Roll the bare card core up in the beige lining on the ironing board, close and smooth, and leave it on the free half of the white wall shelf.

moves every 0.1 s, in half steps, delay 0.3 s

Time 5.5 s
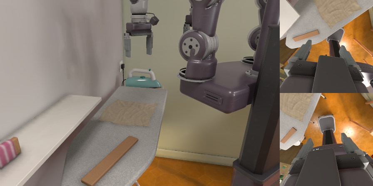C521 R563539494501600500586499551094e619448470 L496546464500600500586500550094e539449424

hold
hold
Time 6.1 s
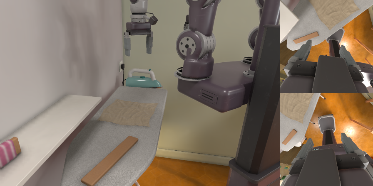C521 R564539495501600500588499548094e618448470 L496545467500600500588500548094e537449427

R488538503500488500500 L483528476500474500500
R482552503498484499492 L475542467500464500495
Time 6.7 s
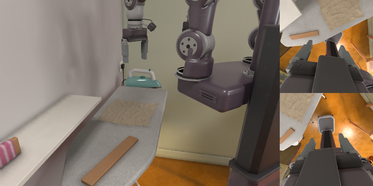C521 R561548496502600499582499557078e612449473 L491553462501600500576499565089e534450429

R468586505500472500500 L455582431499428502500
R469586506500472500492 L462582429499428502497
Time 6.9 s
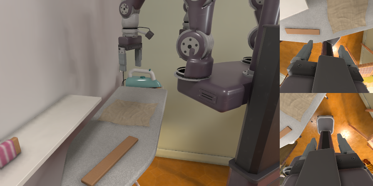C521 R557557497502600499576499565069e604451476 L487561456501600501558499581086e528451430

R469586506500470500500 L471582428498428503500
R468586508499470502491 L475582426498426503496
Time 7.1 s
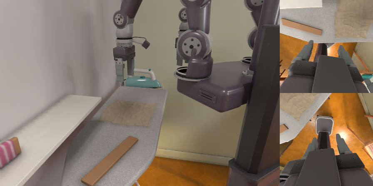C521 R553566498503600499568499573061e596455479 L481569449501600501536499593083e520454432

R467586507499470502500 L481582424499426502500
R467586507500472500492 L485580422499428502497
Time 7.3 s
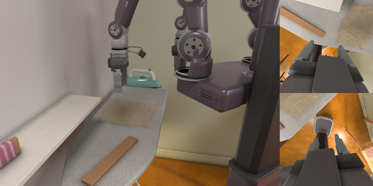C521 R550575498504600499561499579053e588460482 L477578441501600501511499599080e512458431

R469588506500470500500 L492580420499428502500
R469586506499470502493 L495582419499428502497
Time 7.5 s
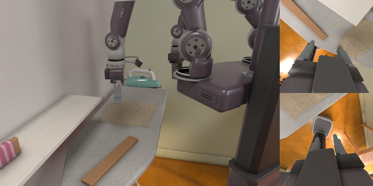C521 R546584499504600498552499586044e580466485 L475587434501600500484500599076e503463429

R469582506499472502500 L497576423498432503500
R471576508500474500496 L498566432498438503500
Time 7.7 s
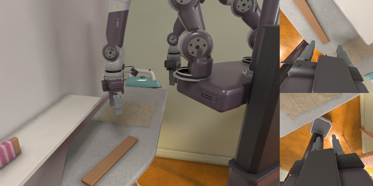C521 R543594500506600498543499590036e573473487 L473595426501600501460500592073e496469425

R478562505502478501500 L501552447499450502500
R482546503500484503500 L501540460499464502500
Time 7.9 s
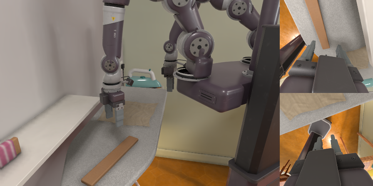C521 R539603501506600498533500595029e567481489 L472604418501600501438500578070e489476419

R490528503500490503500e489522504 L501524473499478502500e497528478
R495516503502494501500e488518503 L502514484500486500497e502518488
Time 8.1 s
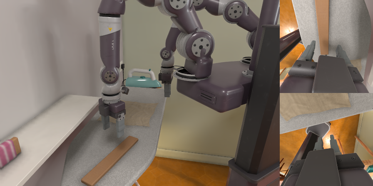C521 R536611501507600498524500597025e562489491 L472611411501600500423500563070e485483414

R499506502 L503504492500494500497e502508494
L502500497e498504499
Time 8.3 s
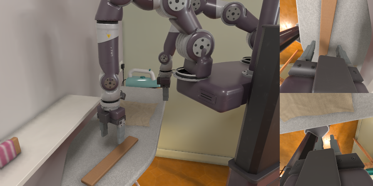C521 R534615501506600498519500598025e560494491 L472615408500600500416500554070e483487410

Le500502500
hold
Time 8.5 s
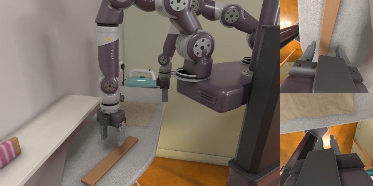C521 R534616502506600499517500598025e559496492 L472616406501600500414500551067e483489408

hold
hold
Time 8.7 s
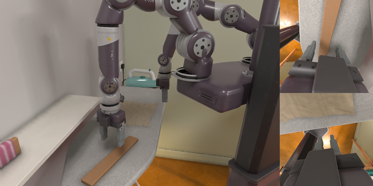C521 R534617502506600499517500598025e559496492 L472616406500600500414500551067e483489408

hold
hold
R506496499 L506496499
